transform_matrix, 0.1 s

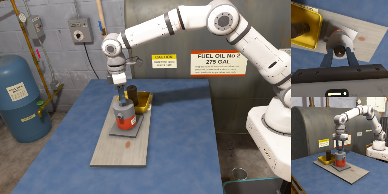R 706 -81 169, 0 0 -100, -20 98 0, 36. Camera 592 709 679, 2 -84 -55, -99 4 -9
matrix: -0.980 -0.200 0.003 0.706 -0.200 0.980 0.002 -0.081 -0.003 0.001 -1.000 0.169; gripper: 0.036

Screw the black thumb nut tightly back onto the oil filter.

matrix: -0.980 -0.198 0.003 0.706 -0.198 0.980 0.002 -0.081 -0.004 0.001 -1.000 0.169; gripper: 0.000
